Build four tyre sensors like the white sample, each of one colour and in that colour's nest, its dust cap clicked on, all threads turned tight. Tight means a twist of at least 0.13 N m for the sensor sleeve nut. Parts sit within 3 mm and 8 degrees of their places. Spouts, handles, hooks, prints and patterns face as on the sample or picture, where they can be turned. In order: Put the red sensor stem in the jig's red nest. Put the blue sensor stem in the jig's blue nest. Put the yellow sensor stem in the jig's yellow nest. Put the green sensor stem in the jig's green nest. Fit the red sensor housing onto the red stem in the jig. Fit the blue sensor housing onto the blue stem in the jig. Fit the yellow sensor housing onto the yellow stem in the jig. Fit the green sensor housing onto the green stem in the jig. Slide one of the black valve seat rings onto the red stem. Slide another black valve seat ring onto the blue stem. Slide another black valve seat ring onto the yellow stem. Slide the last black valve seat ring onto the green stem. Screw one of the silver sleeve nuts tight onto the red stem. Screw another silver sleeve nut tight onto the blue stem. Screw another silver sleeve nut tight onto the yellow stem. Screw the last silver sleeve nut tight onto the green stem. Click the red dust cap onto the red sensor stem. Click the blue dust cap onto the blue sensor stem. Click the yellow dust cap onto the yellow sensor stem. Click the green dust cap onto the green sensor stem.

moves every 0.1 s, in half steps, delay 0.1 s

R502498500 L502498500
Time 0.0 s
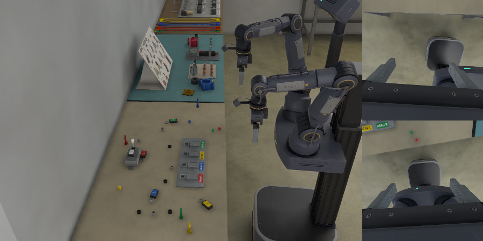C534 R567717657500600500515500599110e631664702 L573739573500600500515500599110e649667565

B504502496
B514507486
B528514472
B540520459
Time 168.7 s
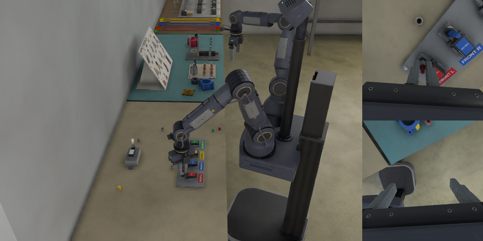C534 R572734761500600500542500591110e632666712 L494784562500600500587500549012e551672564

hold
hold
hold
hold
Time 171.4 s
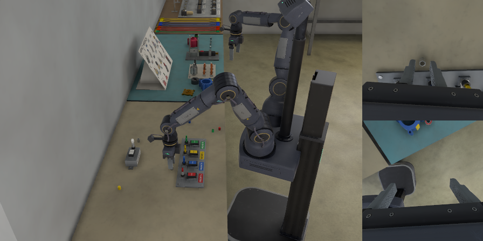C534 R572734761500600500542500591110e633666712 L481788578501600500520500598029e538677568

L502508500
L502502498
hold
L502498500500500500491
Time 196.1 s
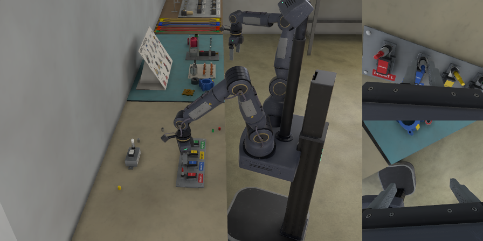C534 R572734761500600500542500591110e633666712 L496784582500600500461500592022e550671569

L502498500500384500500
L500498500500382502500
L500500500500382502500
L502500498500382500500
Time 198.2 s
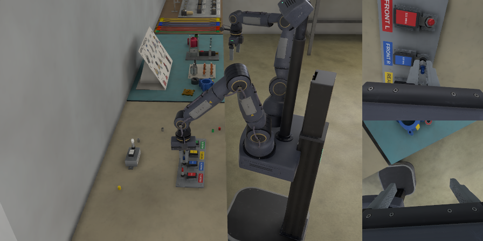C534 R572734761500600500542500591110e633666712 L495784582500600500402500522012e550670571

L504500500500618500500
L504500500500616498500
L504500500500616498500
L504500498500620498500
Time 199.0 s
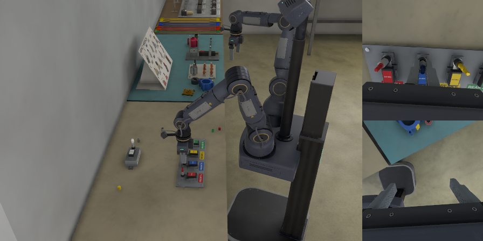C534 R572734761500600500542500591110e633666712 L495784582500600500521500598012e550671568

L502502498500618500500
L502502498500620500500
L502502498500616500500
L502502498498616500500
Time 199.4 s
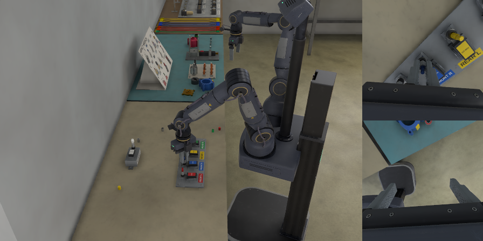C534 R572734761500600500542500591110e632666712 L495784582500600500588500548012e550672565

L502502498498616500500
L502502498500616500500
L502502498500616500500
L502502498500618500500
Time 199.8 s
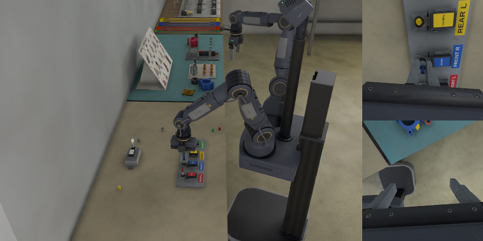C534 R572734761500600500542500591110e632666712 L495784582500600500595500468012e550673564

L502502498500618500500
L502502498500616500500
L502502498500604502500
L500502498500588502500
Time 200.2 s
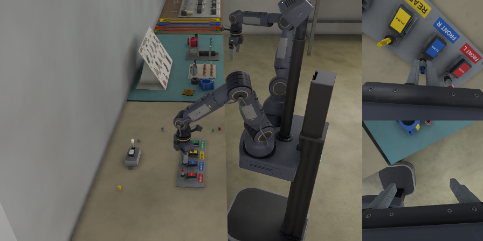C534 R572734761500600500542500591110e632666712 L496784582500600500530500405012e551673562

L500502500500554500500
hold
L502502500500504500500
hold
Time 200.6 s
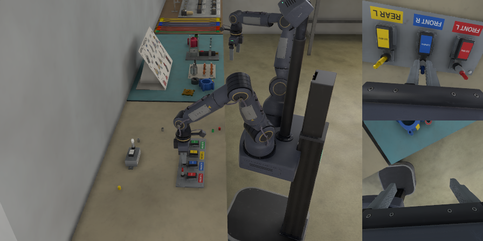C534 R572734761500600500542500591110e632666712 L495784582500600500498500400012e550674561

hold
L502502498500498500510
hold
hold
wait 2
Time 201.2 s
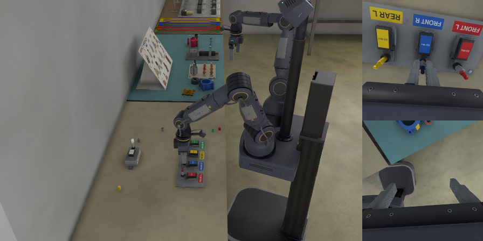C534 R572734761500600500542500591110e632666712 L496784582500600500498500400015e551674561

hold
L500498500500494500500
L500498500500464500500
L502498500500430500500
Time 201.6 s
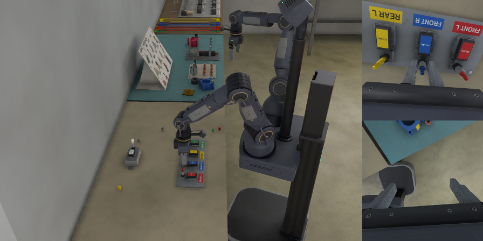C534 R572734761500600500542500591110e632666712 L495784582500600500499500400022e550674561

L502498500500404502500
L502498500500390502500
L502498500500382500500
L502498500500384500500
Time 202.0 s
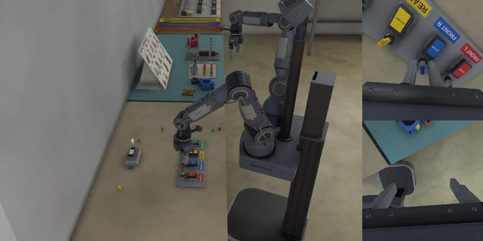C534 R572734761500600500542500591110e633666712 L495784582500600500557500418022e550673563

L502498500500382500500
L502498500500382500500e500500502
L502500498500382500500
L502500498500382500500
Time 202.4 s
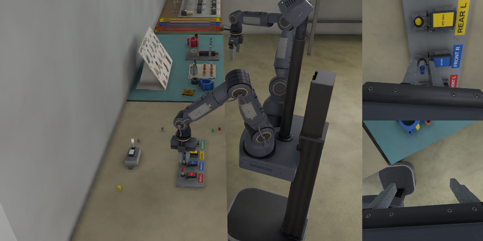C534 R572734761500600500542500591110e633666712 L495784582500600500600500498022e550673564

L502498500500384500500
L502498500500382500500
L502498500500384502500
L502498500500382502500
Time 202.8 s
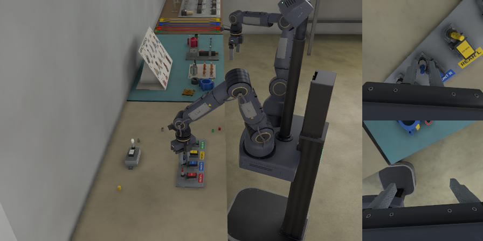C534 R572734761500600500542500591110e633666712 L496784582501600500568500573022e550672566

L502498500500384500500
L502498500500382500500
L502498500500384500500
L502498500502382500500
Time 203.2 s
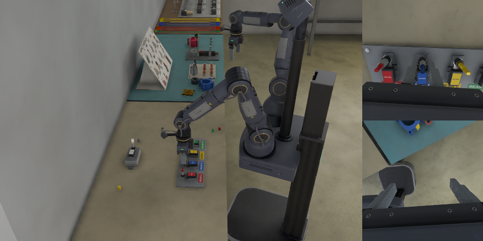C534 R572734761500600500542500591110e632666712 L496784582500600500492500600022e550671569

L502498500502382500500
L500500498500382500500
L500500500500382500500
L502498500500384500500
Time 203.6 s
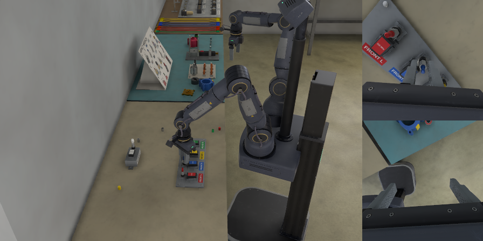C534 R572734761500600500542500591110e633666712 L496784582500600500427500568022e550671570

L502498500500382500500
L502498498500384500495
L502498498500396500500
L502498500500410500500
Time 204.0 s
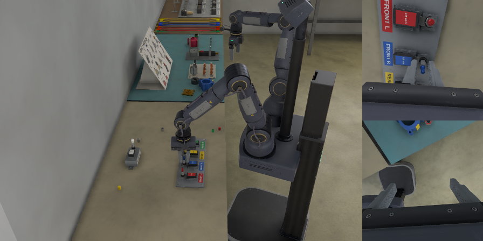C534 R572734761500600500542500591110e633666712 L495784582500600500400500492022e550670572

L502500500500446500500
L502500500500478500500
hold
L502498498500500500490
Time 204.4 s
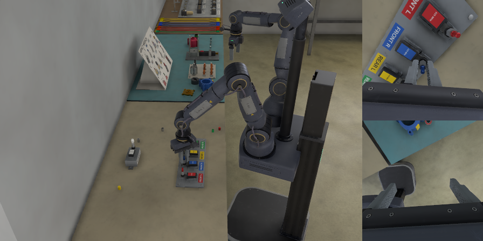C534 R572734761500600500542500591110e633666712 L495784582500600500413500452017e550670574

hold
hold
hold
L502500500500506502500
L502500500500534502500
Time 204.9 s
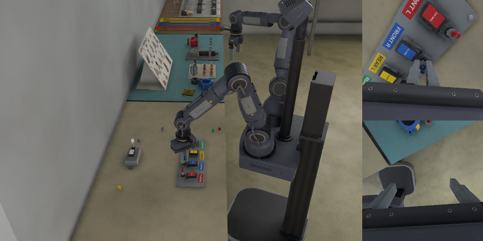C534 R572734761500600500542500591110e633666712 L495784582500600501412500452012e550670573

L502500500500570500500
L502500498498596500500
L502500498498610500500
L502500498500616500500e499504484
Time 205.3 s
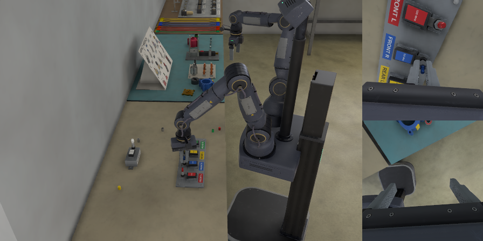C534 R572734761500600500542500591110e633666712 L495784582499600500400499502012e550670572

L502500498500618498500
L502500498500616500500
L502500500500616500500
L502502500500616500500
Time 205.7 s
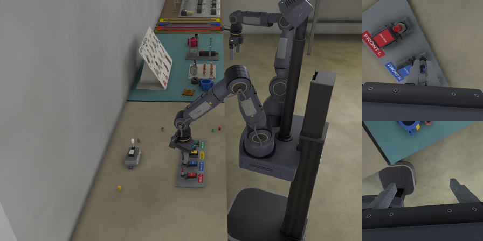C534 R572734761500600500542500591110e633666712 L495784582500600501434499576012e550671569

L502502500498616500500
L502502498500618500500
L502502498500620500500
L502502498500618500500
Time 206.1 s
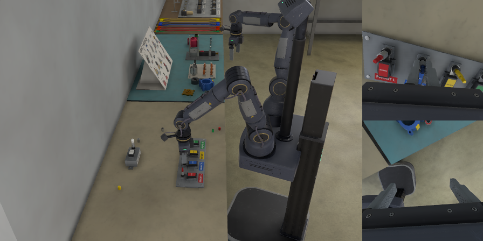C534 R572734761500600500542500591110e633666712 L495784582500600500501500600012e550671568

L504502500498618500500
L504502498500616500500
L504502498500616500500
L502504498500618500500
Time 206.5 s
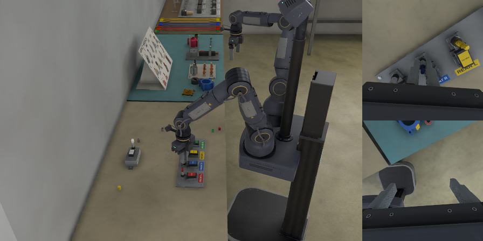C534 R572734761500600500542500591110e632666712 L495784582500600500581500558012e550672566

L502504498498620500500
L502504498498616500500
L502504498500618500500
L502504498500618500500e499508484
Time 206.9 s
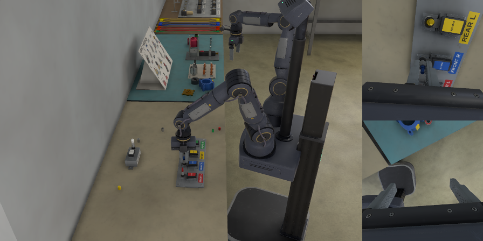C534 R572734761500600500542500591110e632666712 L495784582500600500599500489012e550672565

L502504498500620500500
L502504498500620500500
L502504498500616500500
L504504498500606500500
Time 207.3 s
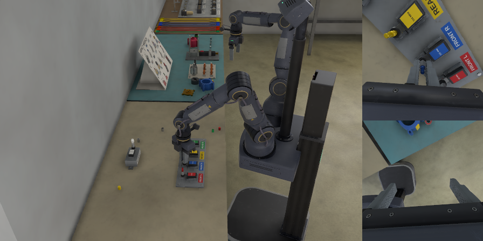C534 R572734761500600500542500591110e632666712 L495784582500600500557500418012e550674562

L504504498500592500500
L504504498500554500500
L502504498500522500500
hold
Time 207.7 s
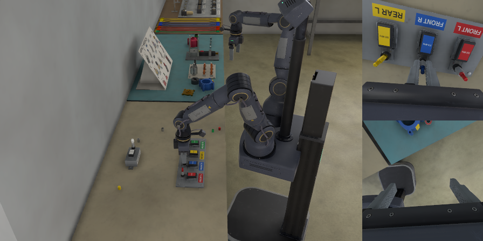C534 R572734761500600500542500591110e632666712 L495784582500600500500500400012e551674560

hold
L502502498500502500510
hold
hold
L502502500
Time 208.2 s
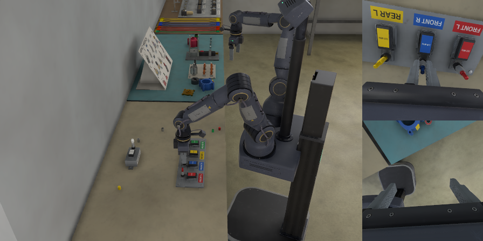C534 R572734761500600500542500591110e632666712 L495784582500600500498500400022e550674560

L502500500500480500500
L502498500500448500500
L502496500500416500500
L502496500500396500500
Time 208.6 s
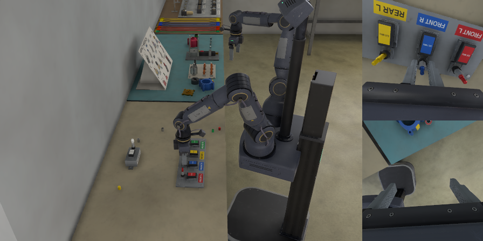C534 R572734761500600500542500591110e632666712 L495785582500600500514500401022e550674561

L502496500498392500495
L502496498498400500500
L502498498500426500485
L502498500500462502500
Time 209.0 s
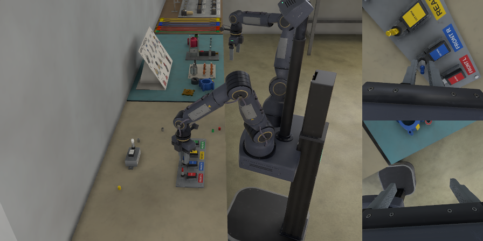C534 R572734761500600500542500591110e633666712 L495784582500600499576499435019e550673563

hold
L504500500500500500500
L502500498500520498500
L502500498500552498500
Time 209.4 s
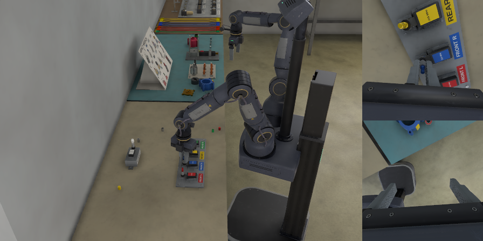C534 R572734761500600500542500591110e633666712 L495784582500600500586500449012e551673564

L504502500500584500500
L504502500500608500500
L504502500500612500500
L504504498500604500500
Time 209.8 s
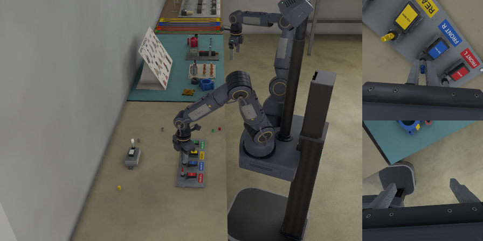C534 R572734761500600500542500591110e633666712 L495784582500600500541500409012e551673562

L504504498500578500500e497508484
L504504498500540500500
hold
hold
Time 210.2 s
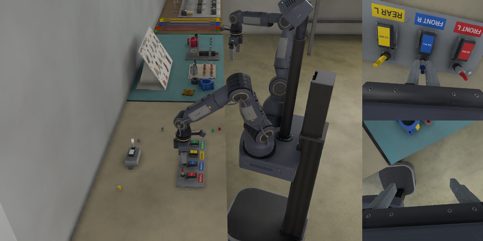C534 R572734761500600500542500591110e633666712 L495784582499600500500500400012e551674560

L504504498500504498512
hold
hold
hold
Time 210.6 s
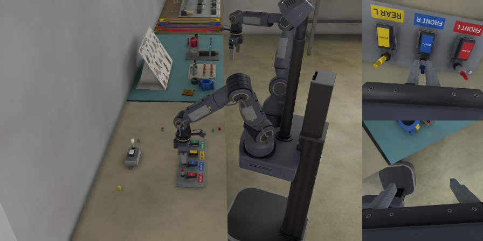C534 R572734761500600500542500591110e632666712 L495784582500600500499500400012e551674560

hold
hold
hold
hold
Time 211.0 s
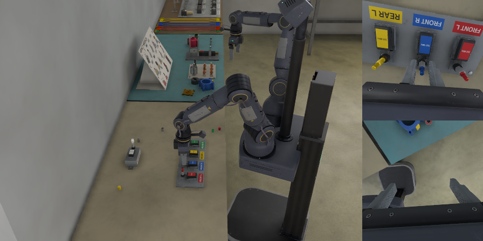C534 R572734761500600500542500591110e632666712 L496785582500600500498500400024e550674560

L502480500
L500462502500496500505
L494438506500480502500
L485428513500460500500
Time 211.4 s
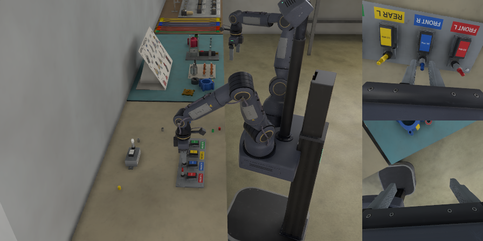C534 R572734761500600500542500591110e632666712 L495780582500600500501500400024e553673561

L464434530500432500500
L443458549500412500500
L427484564500402500500
L422502569500400500500
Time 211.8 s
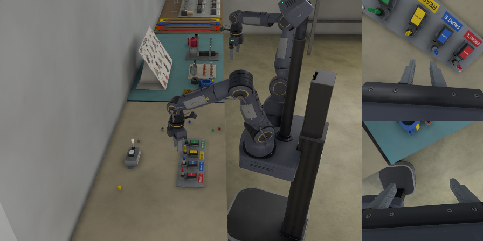C534 R572734761500600500542500591110e632666712 L486768590500600500549500413029e552672563

L422512567500400500500
L420516569500398500500
L422516568500400500500
L424516568500400502500
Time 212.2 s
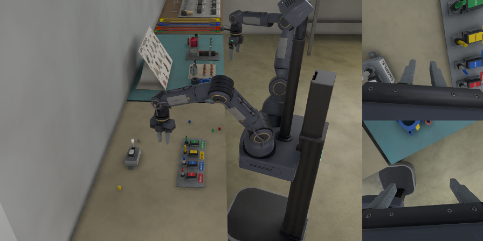C534 R572734761500600500542500591110e633666712 L470771604501600500594499466029e534680568

L424516566500400502500
L422516568500398502500
L420518569500398502500
L422518568500400502500
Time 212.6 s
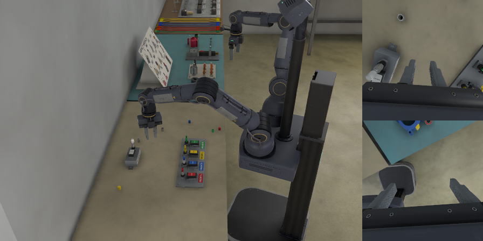C534 R572734761500600500542500591110e633666712 L453775618501600500593499536029e520689581

L427520562500400500500
L435522556500404500500
L450522543500418502500
L471518524500442502500
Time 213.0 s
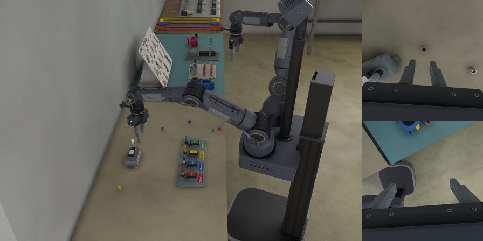C534 R572734761500600500542500591110e633666712 L439780631502600500549500587029e509702598

L488510509500468502500
hold
hold
hold
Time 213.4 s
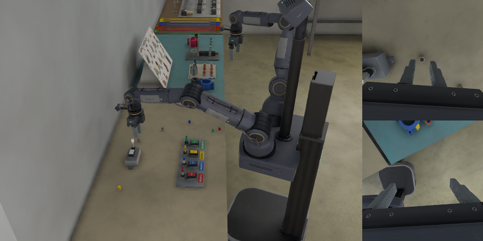C534 R572734761500600500542500591110e633666712 L436782633501600500531500595029e506707603

hold
L502504498502518500500
L502510498502534500500
L502518498500540500500
L502524498500538502500
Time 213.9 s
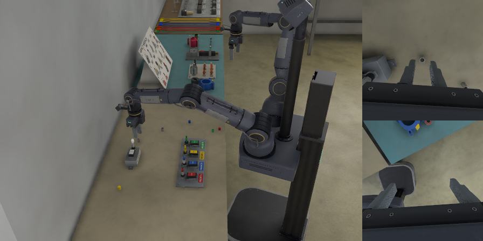C534 R572734761500600500542500591110e633666712 L436783633501600500545499589029e506708602

L502528498500530502500
L504528498500520500489
L502526500
L502518498500502500480
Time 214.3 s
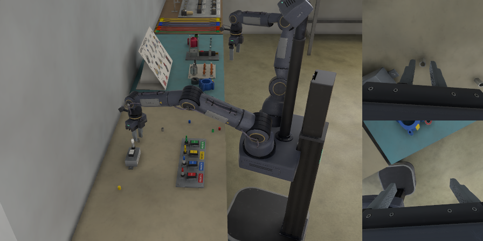C534 R572734761500600500542500591110e633666712 L436788633500600500560500580029e505710601

L502510498
hold
hold
L502502500500500500497
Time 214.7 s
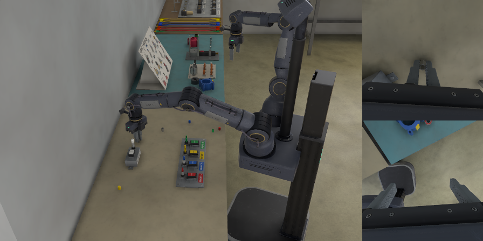C534 R572734761500600500542500591110e633666712 L436791633500600500561500579012e505710601

L502502500500500500497
L502502500500500500497
L502502500500500500497
L502502500500500500505
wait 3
L508486496500478500500
L516470493500452500500e511474489
L537456482500422500500
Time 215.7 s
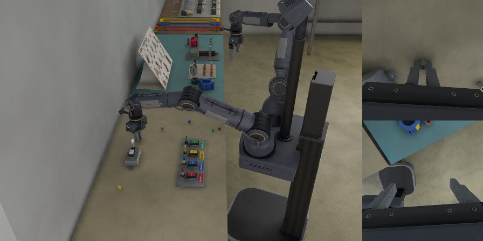C534 R572734761500600500542500591110e633666712 L437789632500600500553500585012e505710601

L560456469500402500500
L576460462502392500500
L580468459502390500500
L582472459500388498500
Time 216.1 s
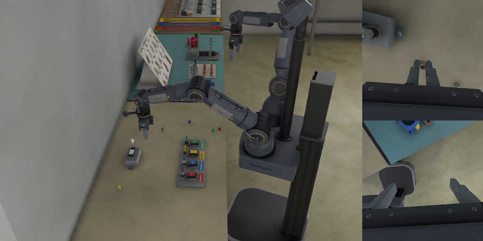C534 R572734761500600500542500591110e633666712 L449781626500600501486499599012e513695596

L582472459500390498500
L582470459500390500500
L582472459500390500500
L582472459500388498500
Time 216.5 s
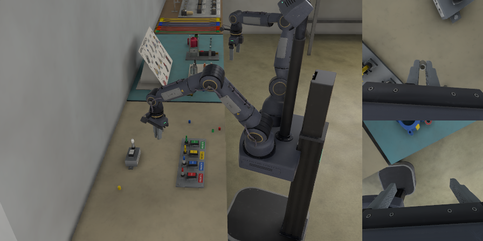C534 R572734761500600500542500591110e633666712 L468775617499600500415499552012e531677591

L582472457500388498500
L584472457500386500500
L584476457500386500500
L582488459500388500500
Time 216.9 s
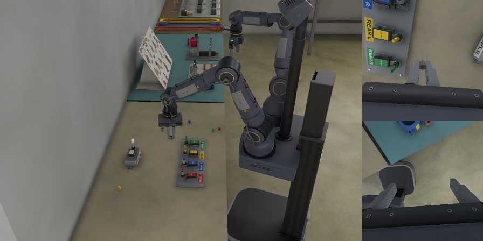C534 R572734761500600500542500591110e633666712 L482770609499600500401499484012e543670588

L574502462500394498500
L556514471500410498500
L535516482500434500500
L518512491500462500500
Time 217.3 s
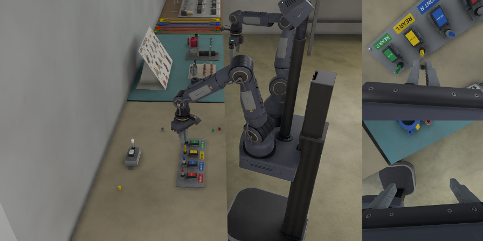C534 R572734761500600500542500591110e632666712 L496771603500600500434500425012e555666582

hold
hold
hold
L504504498
L504512496
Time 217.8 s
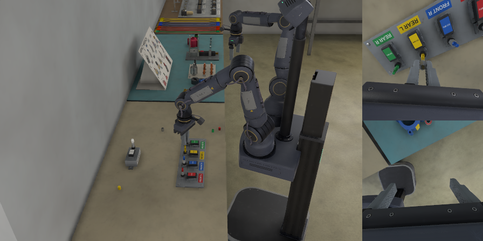C534 R572734761500600500542500591110e632666712 L497772602500600500442500418012e556666581

L504516496
L502518498
L502520500
L502524500e484506505
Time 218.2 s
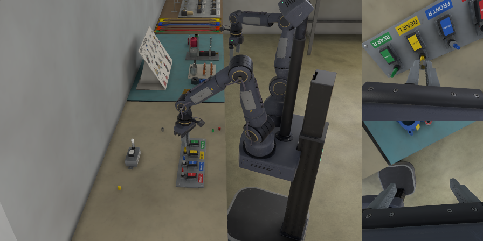C534 R572734761500600500542500591110e633666712 L497775602500600500442500419012e554666583

L502528500
L502530498
L500524500
L502514500500508500500
